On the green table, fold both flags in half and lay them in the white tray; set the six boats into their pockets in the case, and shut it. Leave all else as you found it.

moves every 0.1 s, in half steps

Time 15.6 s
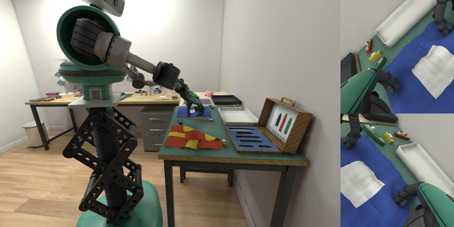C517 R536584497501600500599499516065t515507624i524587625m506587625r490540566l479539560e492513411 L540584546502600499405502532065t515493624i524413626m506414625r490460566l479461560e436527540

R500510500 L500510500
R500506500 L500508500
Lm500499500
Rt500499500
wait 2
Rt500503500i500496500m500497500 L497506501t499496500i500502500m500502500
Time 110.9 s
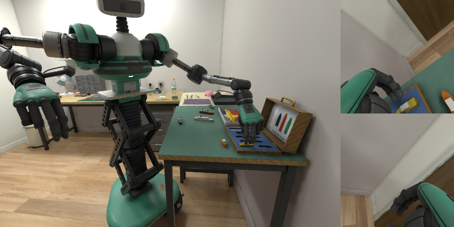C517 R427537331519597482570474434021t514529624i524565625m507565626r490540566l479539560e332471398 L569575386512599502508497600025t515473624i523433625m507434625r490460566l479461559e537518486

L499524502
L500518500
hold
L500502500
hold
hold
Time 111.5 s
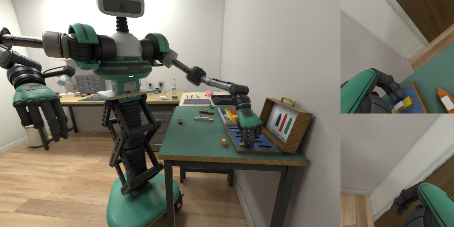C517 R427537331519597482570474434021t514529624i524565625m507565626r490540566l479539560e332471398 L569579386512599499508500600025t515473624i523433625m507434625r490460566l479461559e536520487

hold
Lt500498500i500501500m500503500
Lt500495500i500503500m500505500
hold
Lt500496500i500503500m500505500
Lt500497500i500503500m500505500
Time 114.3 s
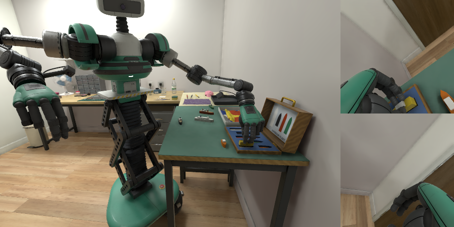C517 R427537331519597482570474434021t514529624i524565625m507565626r490540566l479539560e332471398 L569575386504600500512499599007t515464624i523442624m506442625r490459561l479460555e536518485

L501490498501506512500t501492498l500500499
Lt501491497i499505499m500505498r500499498
Lt501490497r500499498l500499498
Lt501489496i499505498m500506498r500499498
Lt501488496i499506498r500499498l500499498
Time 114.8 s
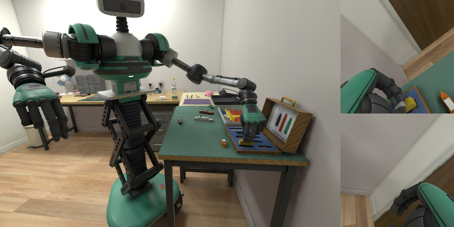C517 R427537331519597482570474434021t514529624i524565625m507565626r490540566l479539560e332471398 L569574386501600501514499599006t515464623i523443625m507443624r490458558l478459553e536517482

L500498500496500494500t501487496m499506497r500499498
L497494501493500486500
L496494505492502483500
L494494504492502483500
L497500501494500489500
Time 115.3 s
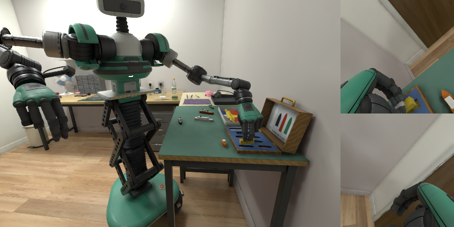C517 R427537331519597482570474434021t514529624i524565625m507565626r490540566l479539560e332471398 L569573386512599495515503599006t515463624i523443625m506443624r490457557l478459552e537519488

L499506502
L500510500500500496500
L498510499501500494500
L496510498
L498508499
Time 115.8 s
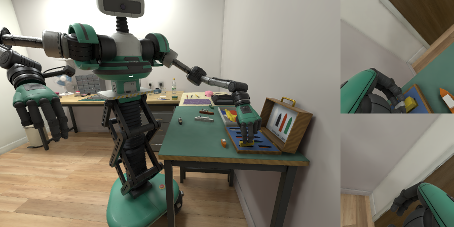C517 R427537331519597482570474434021t514529624i524565625m507565626r490540566l479539560e332471398 L569575386516599495514503599006t515463624i523443625m506443624r490457557l478459552e537520490

L498508499
hold
L497502501
L499500502500500504500
L502502501500500509500
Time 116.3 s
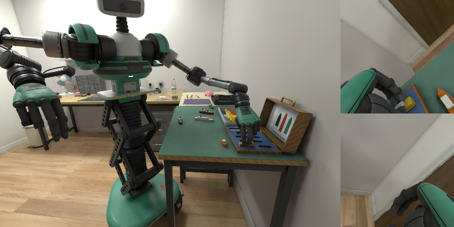C517 R427537331519597482570474434021t514529624i524565625m507565626r490540566l479539560e332471398 L568576386514599495514503599006t515464624i523443625m506443624r490457557l478459552e536520489

L504502500501500513500
L504506500501500512500t500487495m500507497r500500499l500499499
L503506499502500510500
L503504499
hold
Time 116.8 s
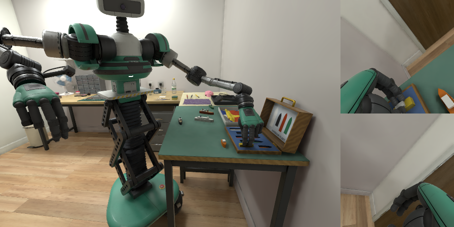C517 R427537331519597482570474434021t514529624i524565625m507565626r490540566l479539560e332471398 L569578386506600496514503599005t515463623i523443625m506443624r490457556l478458551e536520486

hold
hold
Lt500494498i500503499m500504498
Lt500500501i500501500m500501500
Lt500501500i500499500m500499500
Lt500501500i500498500m500498500
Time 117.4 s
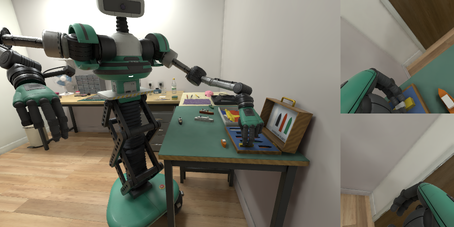C517 R427537331519597482570474434021t514529624i524565625m507565626r490540566l479539560e332471398 L569578386506600496514503599008t515466624i523442625m506442625r490457556l478458551e535519485

Lt500501499i500497500m500497500
Lt500502499i500497500m500497500
Lt500502500i500497500m500497500r500500501
Lt500503500i500497500m500497500r500503503l500501501
Lt500503501r500502506l500502503
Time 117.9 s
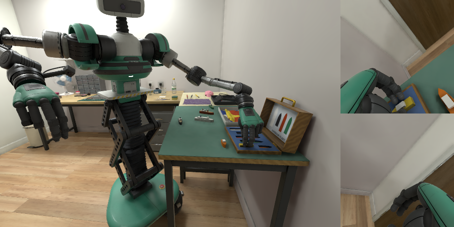C517 R427537331519597482570474434021t514529624i524565625m507565626r490540566l479539560e332471398 L569578386506600496514503599014t515468624i523438625m506438625r490458557l478458551e535520485

Lr500501504l500502505
Li500499501m500499501r500500503l501501503
L500498500r500500502l501501505
L500492500
L500482500r500500502l501501504
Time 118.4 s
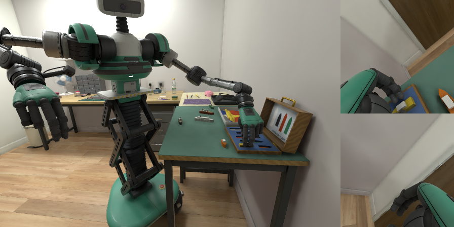C517 R427537331519597482570474434021t514529624i524565625m507565626r490540566l479539560e332471398 L569577386506600496514503599019t515470624i523437626m506436626r490459563l479461558e536519486

L500468500r500500502l500500502
L500456500r500500502
L500452500r500500502
L500454500499500502500
L500468500
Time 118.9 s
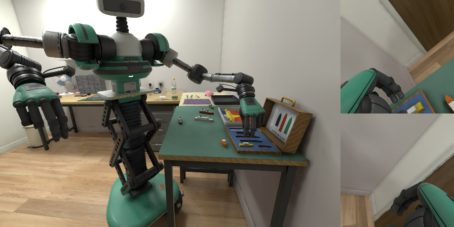C517 R427537331519597482570474434021t514529624i524565625m507565626r490540566l479539560e332471398 L569566386506600496514504599019t515470624i523437626m506436626r490460565l478461559e538517487

L502484501
hold
L500500500
hold
L494500513500502500500t500505500i500495500m500495500
L488498538500504500500t500510500i500489500m500489500e511500544
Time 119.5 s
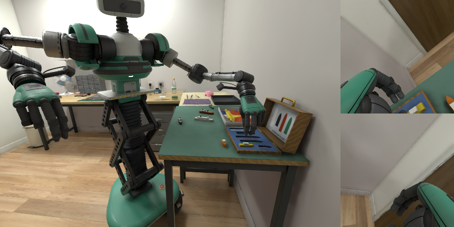C517 R427537331519597482570474434021t514529624i524565625m507565626r490540566l479539560e332471398 L569565386506600496515503599020t515471624i523436626m506436626r490460565l478461559e538517489

L482498566502506501500t500515500i500485500m500485500e515502574
L478496591501510503500
L472498604503512503500
L472496610501512503500
L469496611503512503500
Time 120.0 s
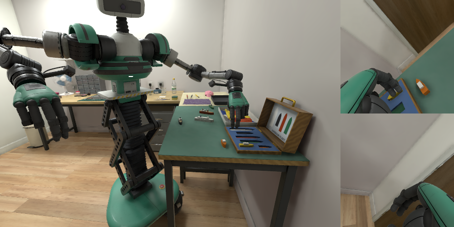C517 R427537331519597482570474434021t514529624i524565625m507565626r490540566l479539560e332471398 L563565409505600496523503597049t514485624i523421626m506421626r490460565l478461559e541516513

L470496613503512503500
L470496613503514503500
L470498613503514503500
L471496612503512503500
L471496612503512503500
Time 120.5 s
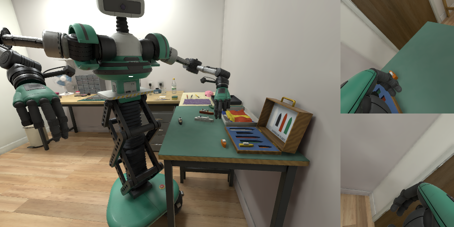C517 R427537331519597482570474434021t514529624i524565625m507565626r490540566l479539560e332471398 L555564438503600498533501594050t515486624i523421626m506421626r490460565l478461559e539504539

L470496613503512503500
L470496613503512503500
L472498608501512503500
L477502597501510503500e481384518
L483508578502508501500
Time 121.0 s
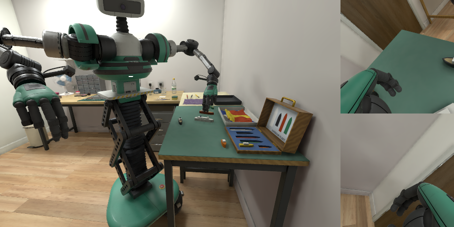C517 R427537331519597482570474434021t514529624i524565625m507565626r490540566l479539560e332471398 L547564465501600499543501590050t515486624i523421626m506421626r490460565l478461559e536471552

L489510554502506501500
L492512534
hold
hold
hold
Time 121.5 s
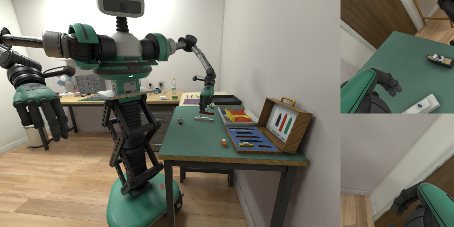C517 R427537331519597482570474434021t514529624i524565625m507565626r490540566l479539560e332471398 L545566473500600499545500589050t515486624i523421626m506421626r490460565l478461559e534466553

L499516502
L498532504500502500500
L496546505
L497552503500502500500
L497550503
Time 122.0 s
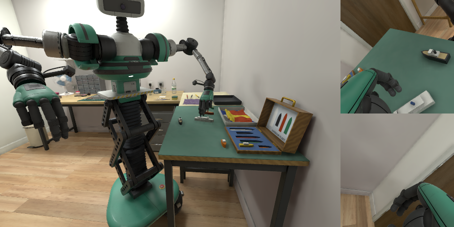C517 R427537331519597482570474434021t514529624i524565625m507565626r490540566l479539560e332471398 L545575474500600500546500589050t515486624i523421626m506421626r490460565l478461559e535472553

L497544503
L499532502
L498522499
L500512500
hold
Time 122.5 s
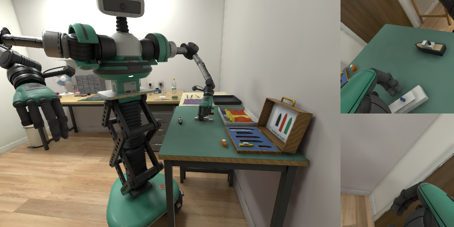C517 R427537331519597482570474434021t514529624i524565625m507565626r490540566l479539560e332471398 L544583474500600500546500589050t515486624i523421626m506421626r490460565l478461559e536479552

hold
hold
Lt500494500i500505499m500506499
hold
Li500506500
Lt500496500i500504500m500505500
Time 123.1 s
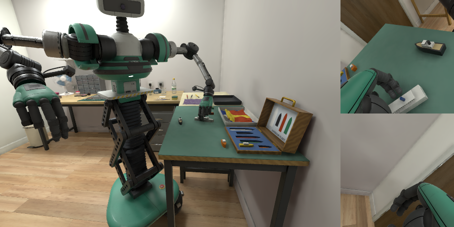C517 R427537331519597482570474434021t514529624i524565625m507565626r490540566l479539560e332471398 L544583474500600500546500589039t515480624i523426625m506426625r490460565l478461559e536479552

Lt500496500i500504500
Lt500496500i500505500m500504500
Lt500496500i500505500m500504500
Lt500496500i500504500m500504500
Lt500496500i500505500m500504500
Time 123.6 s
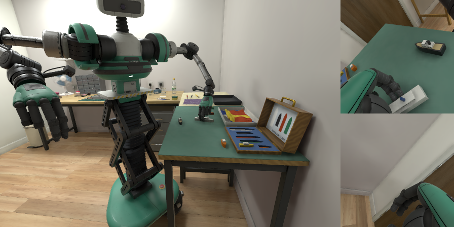C517 R427537331519597482570474434021t514529624i524565625m507565626r490540566l479539560e332471398 L544583474500600500546500589027t515475624i523433625m506433625r490460565l478461559e536479552

Lt500495500i500505500m500504500
Lt500495500i500505500m500505500
Lt500500499i501500500
Lt501494498i500503499m500502499
Lt501487496i499505498m500503498r500500498l501500498
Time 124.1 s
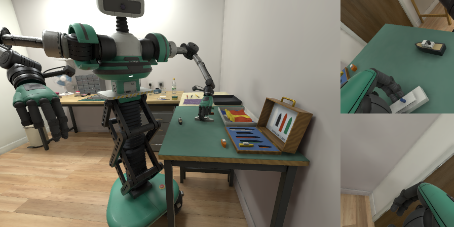C517 R427537331519597482570474434021t514529624i524565625m507565626r490540566l479539560e332471398 L544583474500600500546500589023t515474624i524436625m506436625r490460565l478461559e536479552

Lt502481495i499508497m500505497r500500497
Lt501483496l501500497
Li499508498m499507497r500500497
Lr500500497l500500498
Lt502485496l500500498
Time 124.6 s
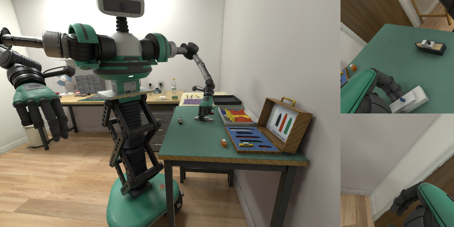C517 R427537331519597482570474434021t514529624i524565625m507565626r490540566l479539560e332471398 L544583474500600500546500589021t515472624i524436625m506435625r490460561l479461556e536479552

Lr500500497l500500498
hold
Lr500499497l500499498
hold
hold
Lr499499499l500499498
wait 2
Lr500499499l500499499
L500490500
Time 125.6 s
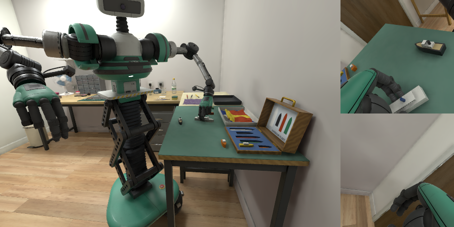C517 R427537331519597482570474434021t514529624i524565625m507565626r490540566l479539560e332471398 L544583474500600500546500589021t515472624i524436625m506435625r490458556l478458551e536479552

L500474500
L501456498
L501444498
L508440491500498500500
L519446478500496500500
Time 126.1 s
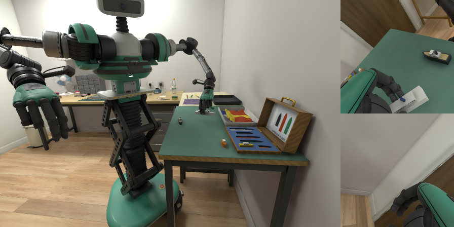C517 R427537331519597482570474434021t514529624i524565625m507565626r490540566l479539560e332471398 L545572473500600500546500589021t515472624i524436625m506435625r490457556l478458551e535470553

L535460461500492500500
L549476443499488502500
L561486431499484502500
L567492422500484500500
L568494419500482500500
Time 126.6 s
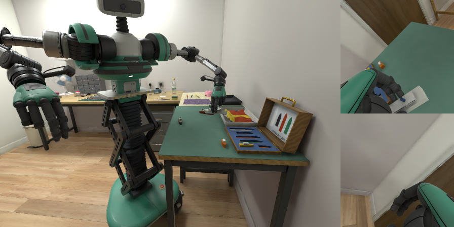C517 R427537331519597482570474434021t514529624i524565625m507565626r490540566l479539560e332471398 L559565456499600500535500594021t515472624i524436625m506435625r490457556l478458551e537485550

L568494419500482500500
L568494419501482498500
L568494419501484498500
L565498421499484497500
L561502426499484497500
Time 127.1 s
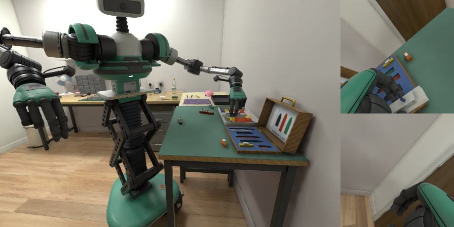C517 R427537331519597482570474434021t514529624i524565625m507565626r490540566l479539560e332471398 L577564436499600500520500598021t515472624i524436625m506435625r490457556l478458551e541508532

L550512441499488497500
L536522457499492497500
L522532475499494497500
L508538491
L501536498
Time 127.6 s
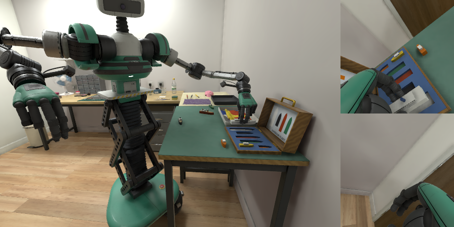C517 R427537331519597482570474434021t514529624i524565625m507565626r490540566l479539560e332471398 L583572428499600500514500599021t515472624i524436625m506435625r490457556l478458551e542514519

L499528502
L500516500
hold
hold
Lt501485496
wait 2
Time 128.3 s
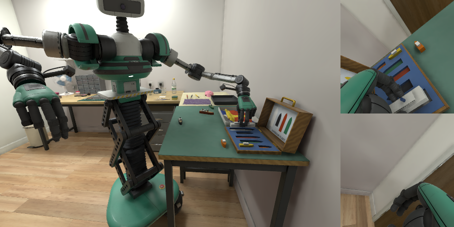C517 R427537331519597482570474434021t514529624i524565625m507565626r490540566l479539560e332471398 L583575428500600500514500599021t515472624i524436625m506435625r490457556l478458551e541515518

L499504502500498496500
L497508501497498492500
L496510500497498492500
L496510498
L498510499
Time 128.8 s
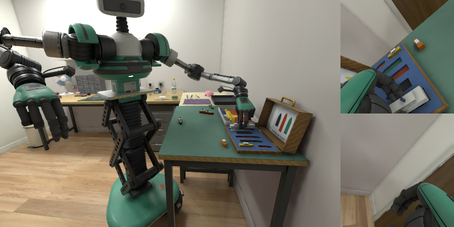C517 R427537331519597482570474434021t514529624i524565625m507565626r490540566l479539560e332471398 L583577428504600498512501599021t515472624i524436625m506435625r490457556l478458551e540516520

L499510497
L498506499
hold
L497500501
L497500501499500502500
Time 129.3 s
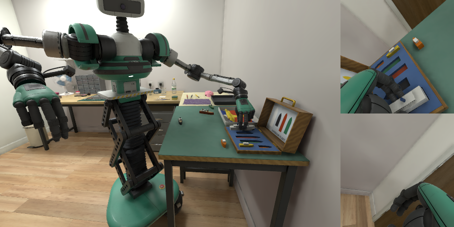C517 R427537331519597482570474434021t514529624i524565625m507565626r490540566l479539560e332471398 L583578427504600498512501599021t515472624i524436625m506435625r490457556l478458551e540516520

L500502500500500504500
L502504501501500507500
L503504499
L502504501500500504500
L500502500
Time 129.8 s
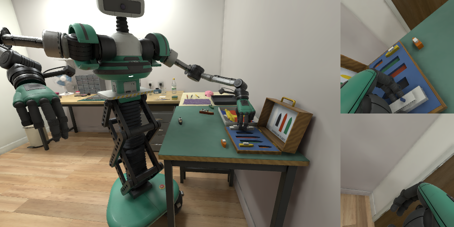C517 R427537331519597482570474434021t514529624i524565625m507565626r490540566l479539560e332471398 L583579428500600499512501599021t515472624i524436625m506435625r490457556l478458551e540517518

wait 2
L500500500t500493498i499504499m500503499
Lt500499500i500501500m500501500
Lt500501500i500499500m500499500
Lt500501500i500498500m500498500
Lt500502500i500497500m500497500
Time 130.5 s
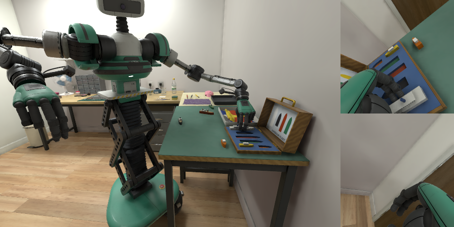C517 R427537331519597482570474434021t514529624i524565625m507565626r490540566l479539560e332471398 L583580428500600499512502599025t514474624i524434626m506434625r490457556l478458551e540517518

Lt500502500i500497500
hold
Li500498500r500500503l500502503
Lm500499500r500501504l500501503
L500498500t501500500r500502507l501502506
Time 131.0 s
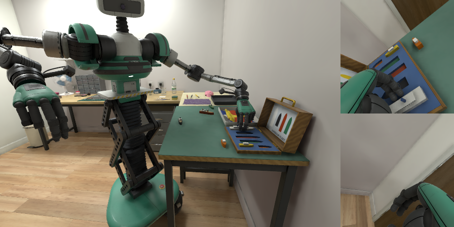C517 R427537331519597482570474434021t514529624i524565625m507565626r490540566l479539560e332471398 L583580428500600499512502599029t514476624i524431626m506432625r490458558l478459553e540517518

L500492500r500501504l501501503
L500482500r500500504
L500468500r500500502l500500502
L500456500r500500502
L500452500r500500502
